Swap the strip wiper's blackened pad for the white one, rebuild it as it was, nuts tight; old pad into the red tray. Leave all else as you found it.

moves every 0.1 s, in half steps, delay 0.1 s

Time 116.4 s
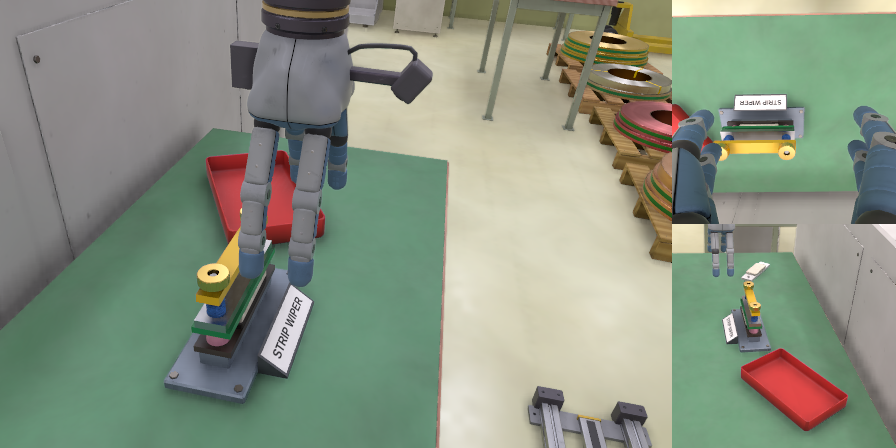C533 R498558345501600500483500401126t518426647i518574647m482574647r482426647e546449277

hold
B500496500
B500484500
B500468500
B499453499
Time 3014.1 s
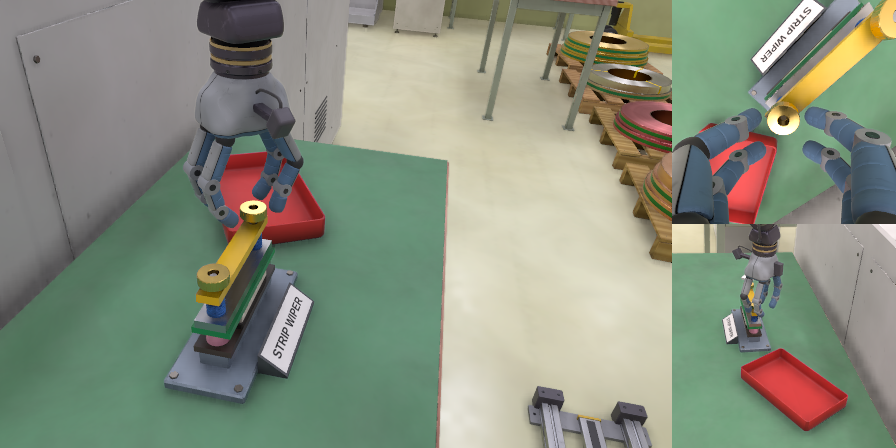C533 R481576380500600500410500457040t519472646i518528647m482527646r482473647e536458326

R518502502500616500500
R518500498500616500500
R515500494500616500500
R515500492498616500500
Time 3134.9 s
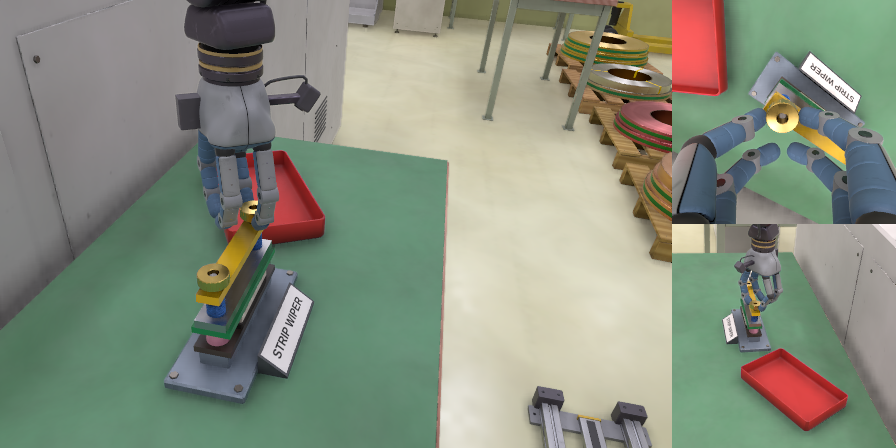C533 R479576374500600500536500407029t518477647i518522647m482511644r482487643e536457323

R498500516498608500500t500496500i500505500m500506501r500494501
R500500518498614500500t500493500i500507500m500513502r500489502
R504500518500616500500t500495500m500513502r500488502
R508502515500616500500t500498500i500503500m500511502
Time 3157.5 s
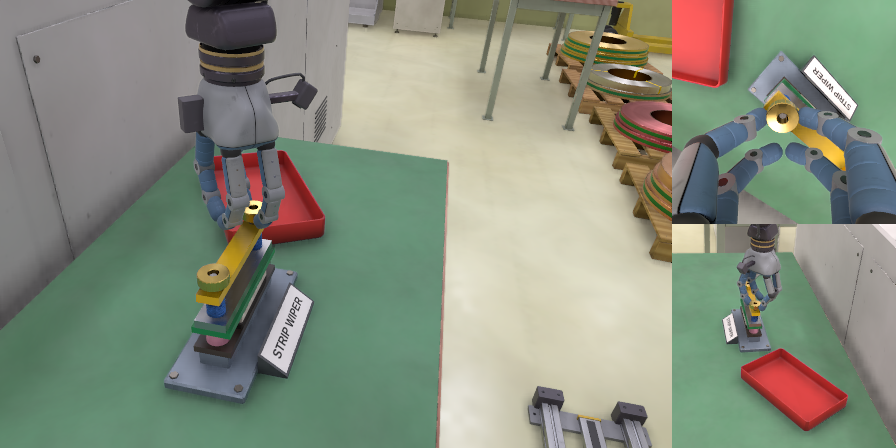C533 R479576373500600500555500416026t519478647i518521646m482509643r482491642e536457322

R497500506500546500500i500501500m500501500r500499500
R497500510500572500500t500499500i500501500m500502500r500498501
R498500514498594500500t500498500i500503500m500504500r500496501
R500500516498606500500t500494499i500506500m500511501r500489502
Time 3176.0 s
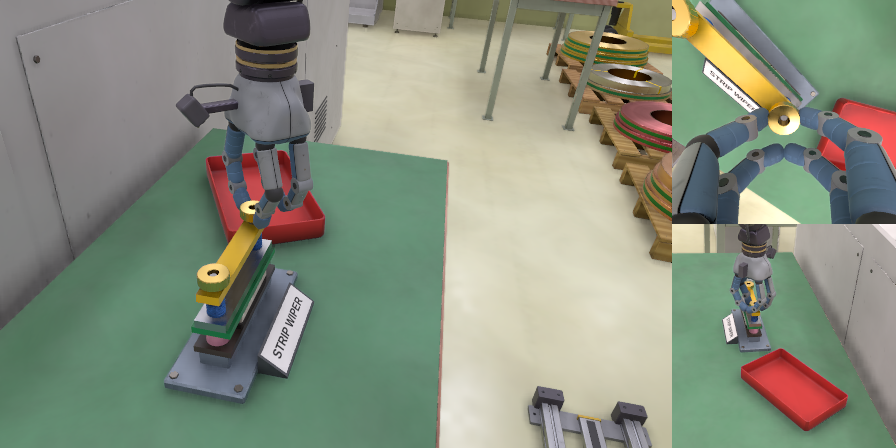C533 R487576379500600500436500577024t519481647i518520647m482506642r482493642e539456324

R485500508502388500500t499507498i500489497m500505502r500495502
R485498508502386502500t499506498i500492497m500507502r500493502
R484500504502386502500t499505498i501494498m500507502r500493502
R482500500500384500500t499504499i501495499m500506502r500494502
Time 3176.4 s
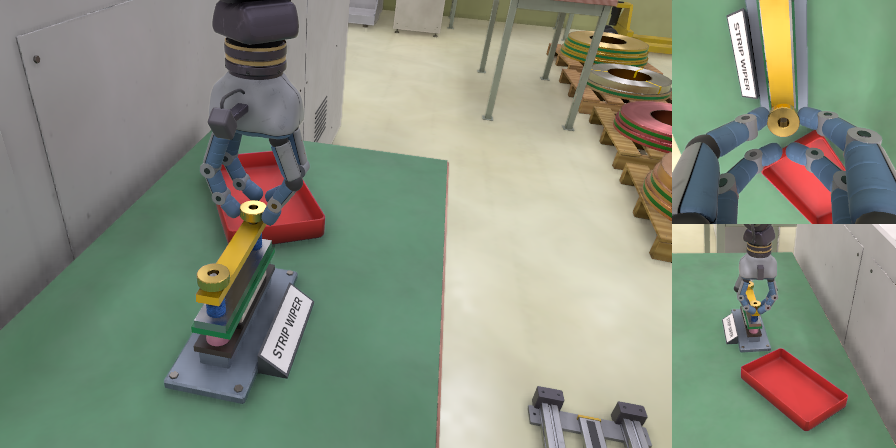C533 R483576380500600500400500503024t519480647i518520647m482511644r482488644e537458326

R481500496502384500500t499507498i501493498m500502501r500499501
R485500492502386500500t499510497i501488497m500496499r500504499
R487498489502386502500t499512495i501486495m500492497r500508497
R488500485500386500500i501486495
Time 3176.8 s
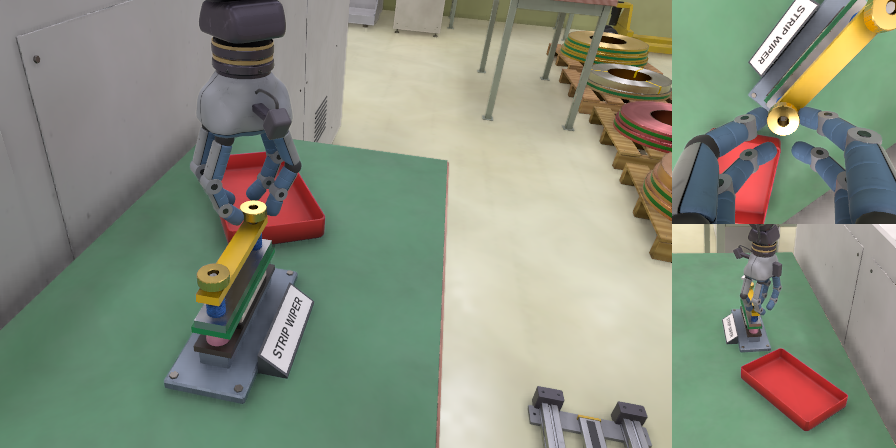C533 R480576379500600500428500431024t519480647i518520647m482513644r482487644e536458325

R490500485500386500500t499510497i501488496m500497499r500503499
R490498485500386502500t499509497i501490497m500501501r500499501
R498498482500386500500i502490497
R500500482502388502500i502490497m500503501r500498501
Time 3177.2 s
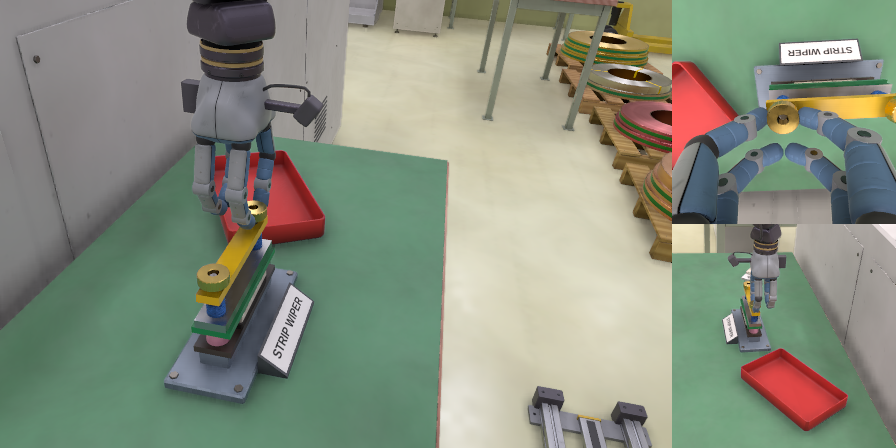C533 R479576376500600500489500401025t519479647i518520646m482508643r482491643e535458324

R504500485502406500500t499508498i502491498m500503501r500497501
R505500489500430500500i502492498m500503501r500497501
R503500494500460500500t499507498i502493498m500504501r500496501
Rt500505498i502495498m500504501r500495501
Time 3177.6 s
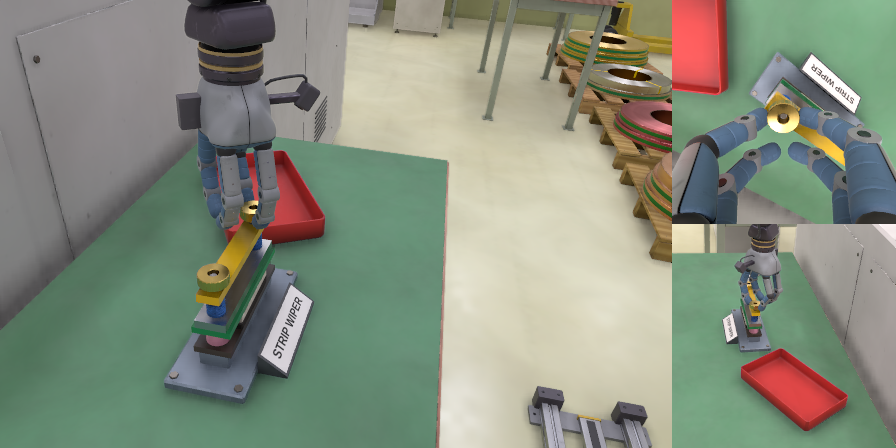C533 R479576374500600500552500415025t519480647i518520647m482512644r482488644e536457322

Ri502495498
Rt500506498i502495498
Rt500505499i502496499r500499500
R500500500500506500500t500502500i501499500m500499500r500501500
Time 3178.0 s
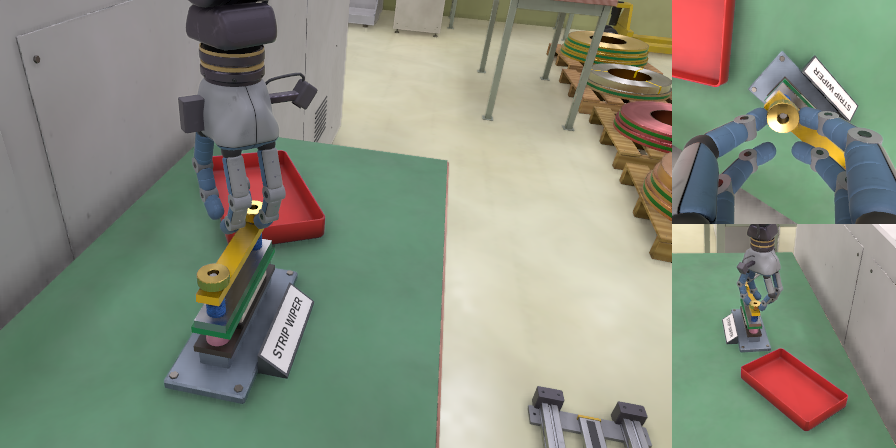C533 R480576373500600500558500418025t519479647i518520647m482515645r482484645e536457322

R498500502500514500500t500499500i500501500
R498500504500528500500m500501500r500501500
R497500506500546500500t500499500i500501500r500499500
R497500510498574500500t500499500i500501500m500502500r500498500
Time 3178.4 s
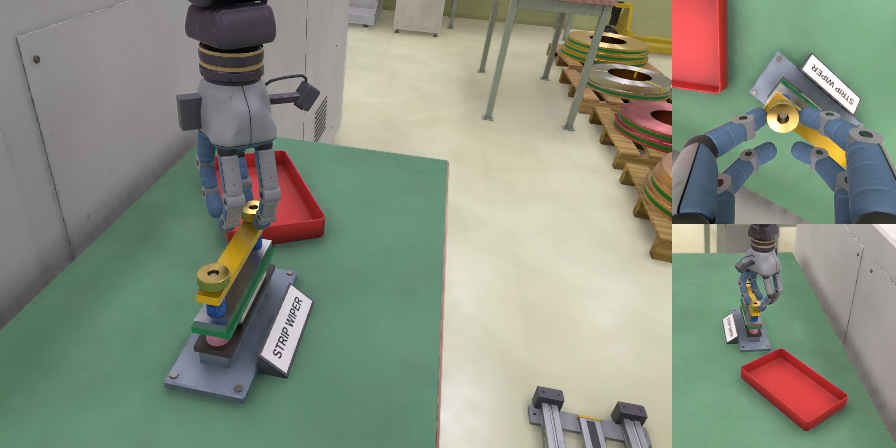C533 R479576374500600501541501409028t519477647i518522647m482515645r482485645e536457323

R498500514498598500500t500497500i500503500m500504500r500496500
R500500518498612500500t500494499i500506500m500509501r500492501
R502500518500616498500m500510501r500491501
R506502515498616498500t500497499m500508501r500492501
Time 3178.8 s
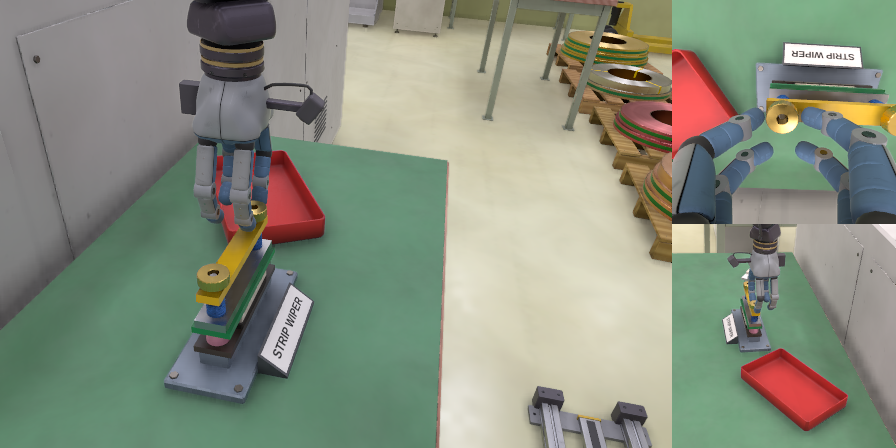C533 R479576377500600500470500405038t519472647i518526647m482522646r482478646e535458324

R510502513498616500500m500505501
R514500513500616500500m500503501r500497501
R515500510500616500500
R515500506500616500500
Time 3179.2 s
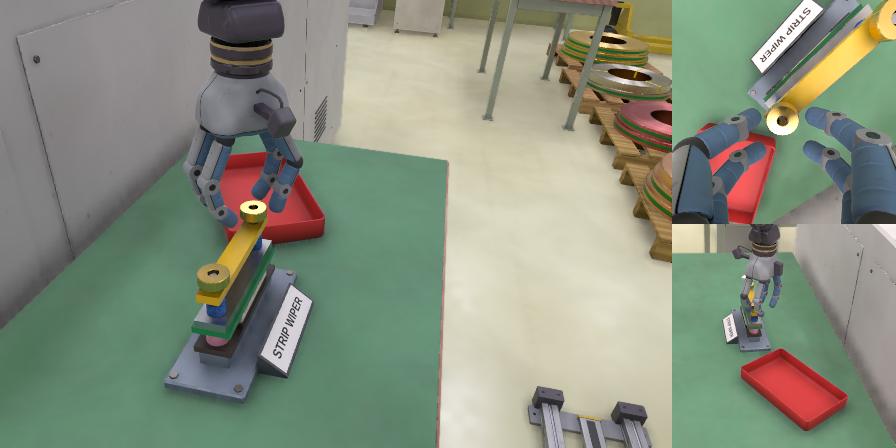C533 R481576380500600500410500457040t519472646i518528647m482527647r482473647e536458326

R517500504498616500500r500499500
R518500500498616500500
R518500498498616500500
R515500492500616498500
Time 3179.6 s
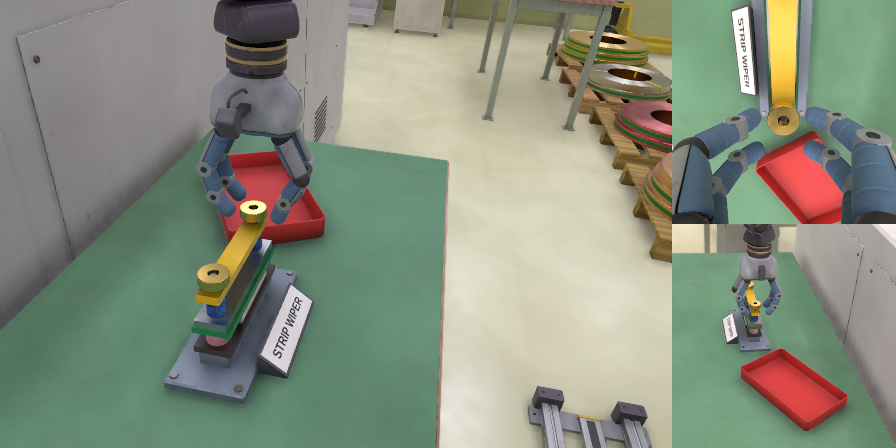C533 R484576380499600500403499526040t519472646i518528647m482527647r482472647e538457326

R515500490500616498500
R511500487500616500500
R508500485498616500500
R506502483498616500500
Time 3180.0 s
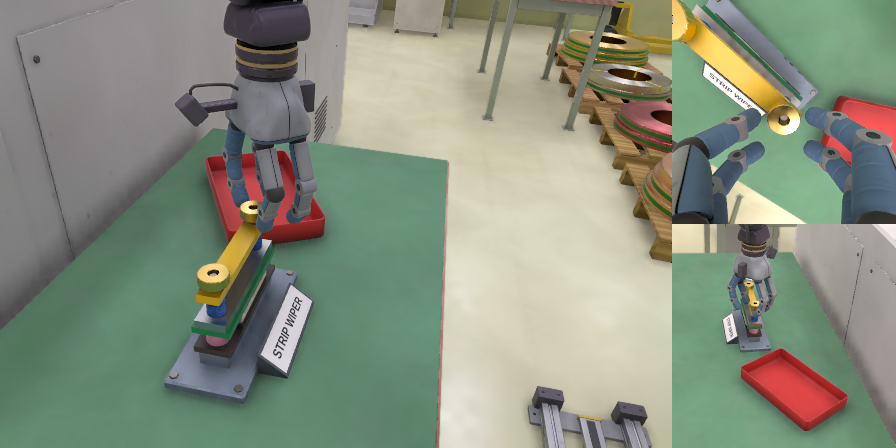C533 R487576377500600500462500592040t519472646i518528647m482527647r482472647e540456324

R504500483498616500500
R498500482500616500500
R494500483500616500500
R492500485500616500500
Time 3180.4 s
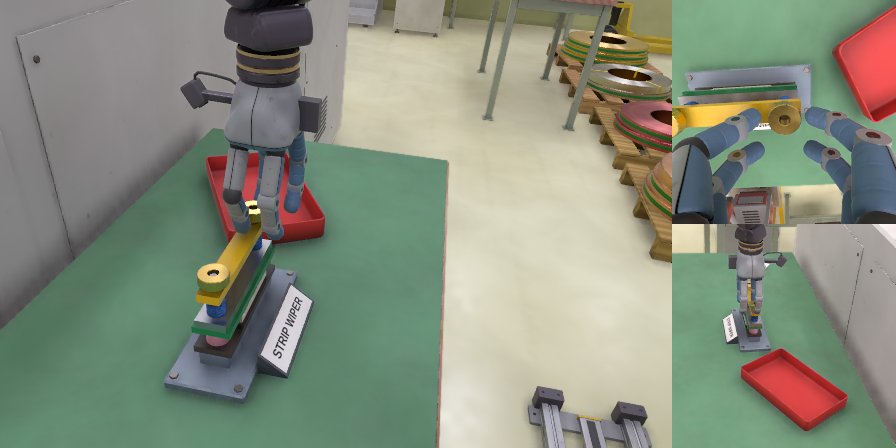C533 R487576374500600500541500591040t519472646i518528647m482527647r482472647e540455322

R490500487498616500500
R487500489498616500500
R483500492498616500500
R483500494498616500500
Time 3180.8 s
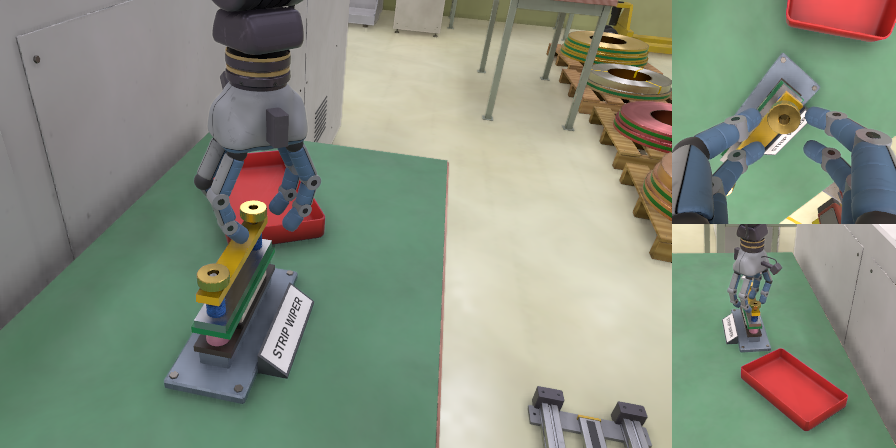C533 R485576372500600500594500533040t519472646i518528647m482527647r482472647e539455321

R482500498498616500500
R482500502500616498500
R484500504500608498500
R490500503500570500500
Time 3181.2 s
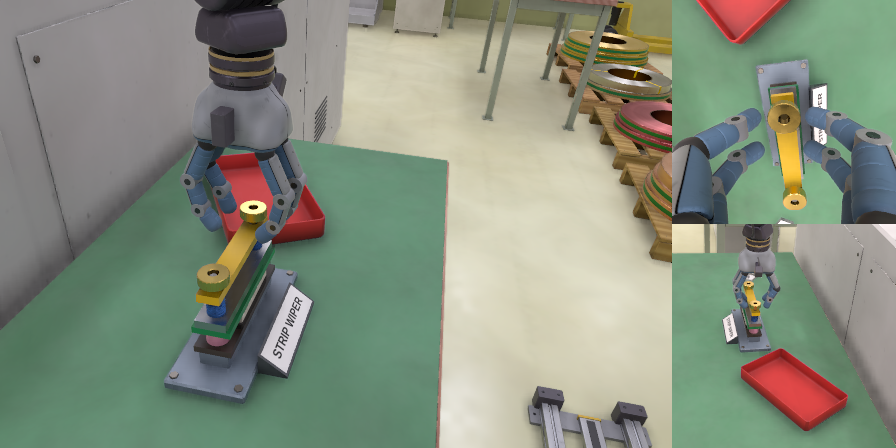C533 R481576372500600500590500456040t519472646i518528647m482527647r482472647e537456321

hold
R500502500500506500500
hold
R500500500
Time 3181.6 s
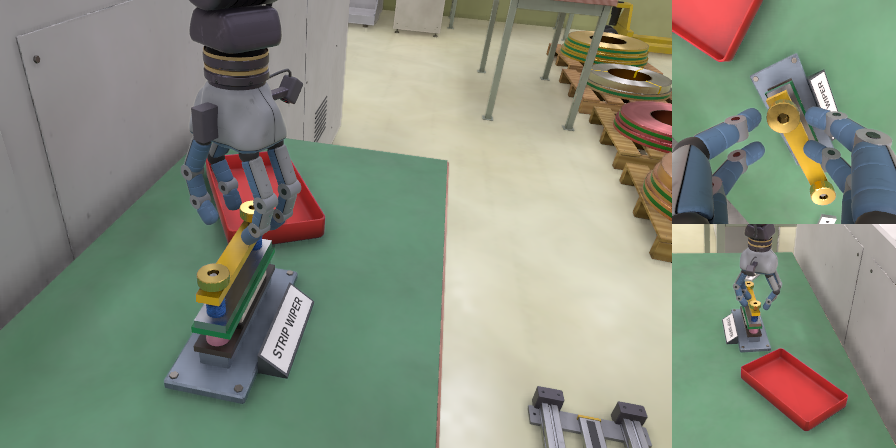C533 R481576372500600500583500444040t519472646i518528647m482527647r482472647e537456321

Rt500501500i500498500m500498500r500502500
Rt500505500i500495500m500495500r500505500
Rt500508500
Rt500504500i500495500m500495500r500505500
Rt500504500i500494500m500495500r500505500
Rt500504500m500495500r500505500
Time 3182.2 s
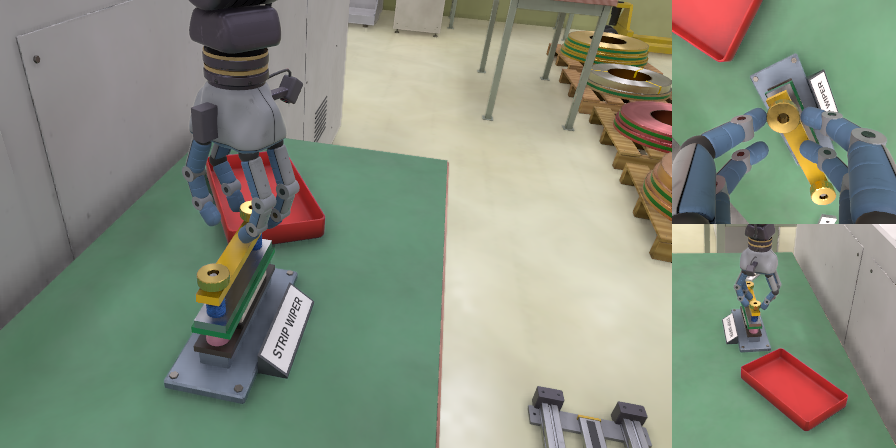C533 R481576372500600500583500444029t519478646i518523647m482522647r482477647e537456321

Rt500502500i500497499m500497499r500503499
Rt500505498i500491496m500492497r500508497
Rt500510496i500484494m500487495r500513495
Rt500511496i500483494m500487495r500513495
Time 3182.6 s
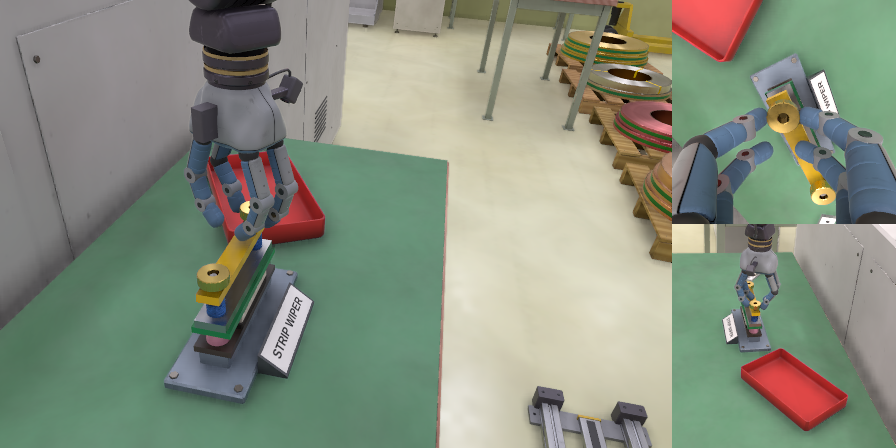C533 R481576372500600500583500444026t519479647i518521647m482518646r482482646e537456321

R500500500500498500500t500512496i500483494m500490496r500510496
R502500500500490500500i500483494r500505498
R504500500500478500500m500497499
R506500497500460500500
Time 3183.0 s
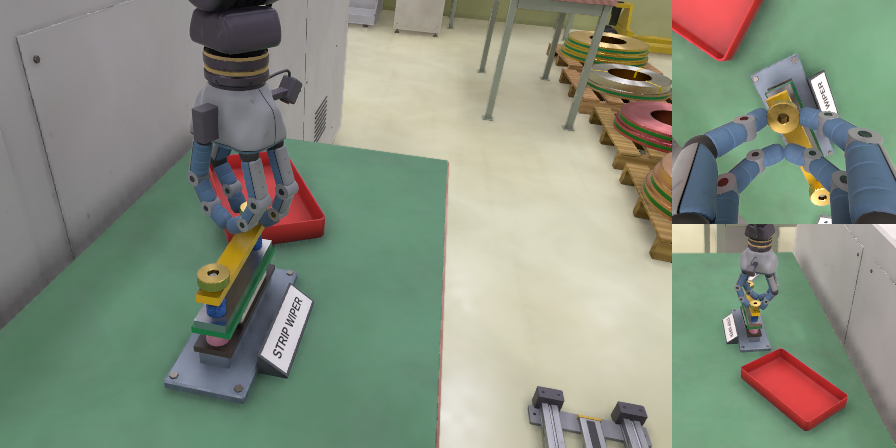C533 R481576372500600500585500447024t519480646i518520646m482506642r482493641e537456321

R508500497500438500500
R514498498500414500500
R516498500500394500500
R516500502502384500500
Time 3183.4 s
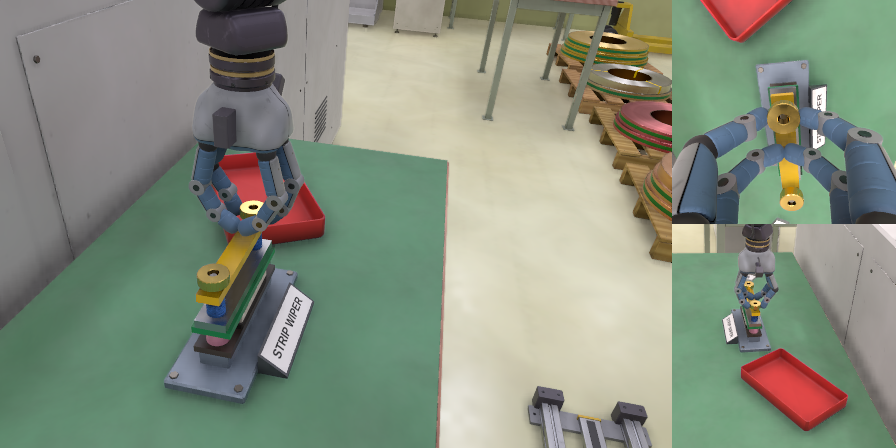C533 R483576372500600500600500494024t520480646i518520646m482506642r482493641e538455321

R516500502502380500500
R515500508500380502500
R513500511500380500500
R510500515500382500500
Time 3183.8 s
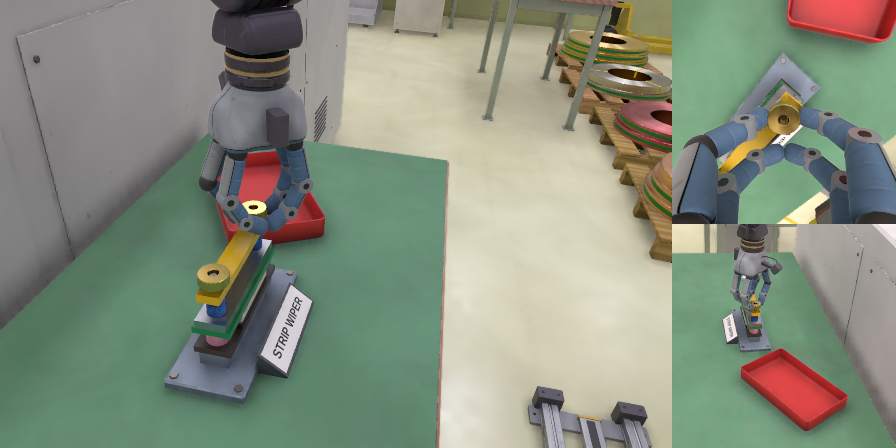C533 R486576373500600500572500569024t520480646i518520646m482506642r482493641e540455321

R506500515502380500500
R506500515500380500500
R500500518500380500500
R498500516500380500500
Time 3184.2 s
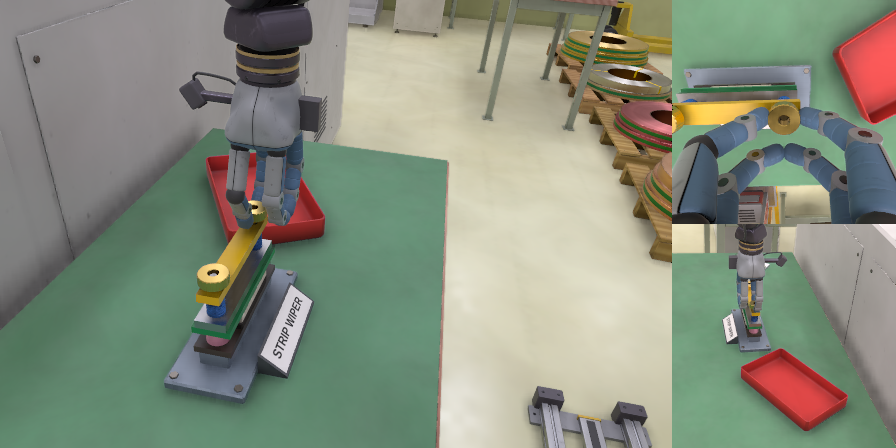C533 R487576375500600500508500600024t520481646i518520646m482506642r482493641e540455322

R496498517502380502500
R491500513502382500500
R489500513502382500500
R485500510500380500500i501484495m500498500r500502500
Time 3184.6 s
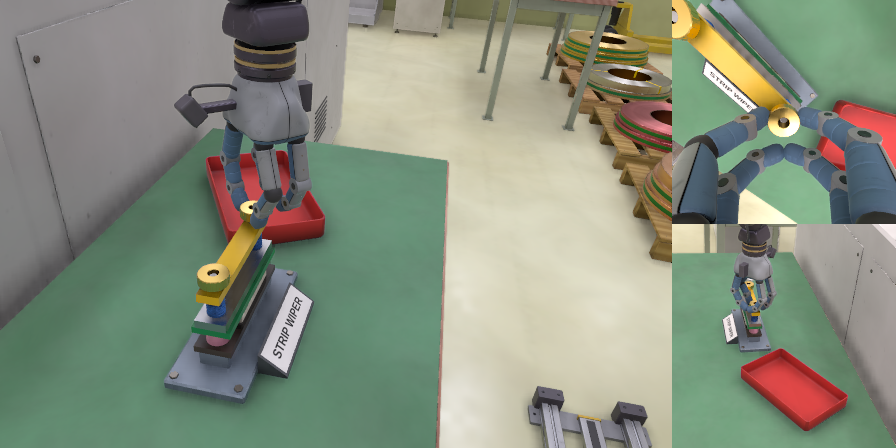C533 R486576379500600500426500567024t520481646i518520646m482506642r482493641e539457325

R485500508500380500500t498510497i501484495
R485500506502380500500i502484495r500501500
R482500504502380502500t498509497i502486496m500499500
R482498498502380502500t499508497i502488496m500501500r500499500
